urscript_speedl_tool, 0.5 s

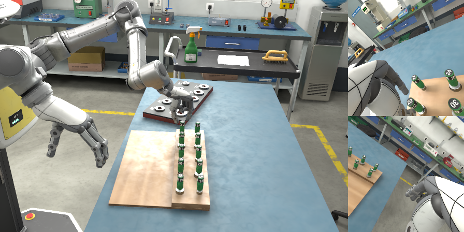R -207 433 637, 0 100 0, 99 0 -15, 104, tips 9 -10 133, 25 112 135, 7 113 135, -11 113 131. L 53 596 1134, 4 100 3, -86 5 -51, 19, tips 15 -26 134, 17 -75 136, 7 -47 81, -11 -43 72. Base. Camera 694, 2 46 89, 100 -3 0

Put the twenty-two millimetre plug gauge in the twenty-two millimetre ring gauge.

speedl(in_tool([0.000, 0.000, 0.000, 0.00, 0.00, 0.00]), a=5) # right
rq_move(0) # right
set_thumb([0.000, 0.000, 0.000]) # right
set_index([0.000, 0.000, 0.000]) # right
set_middle([0.000, 0.000, 0.000]) # right
set_ring([0.000, 0.000, 0.000]) # right
speedl(in_tool([0.000, 0.002, 0.050, 0.00, 0.00, 0.00]), a=5) # left
rq_move(235) # left
set_thumb([0.000, -0.010, 0.000]) # left
set_index([0.001, 0.017, 0.000]) # left
set_middle([0.000, 0.000, 0.000]) # left
set_ring([0.000, 0.000, 0.000]) # left
set_base([0.000, 0.000, 0.000])
